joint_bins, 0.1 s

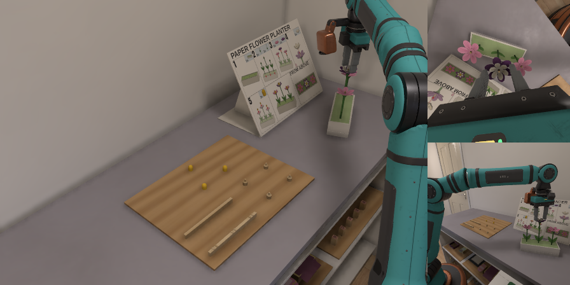R joints 30 17 72 0 90 -104, 727 -389 215, 0 0 -100, -96 27 0, 45. Camera -219 568 819, 73 -36 -58, -45 -89 -1

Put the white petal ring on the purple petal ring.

128 128 128 128 128 128 105
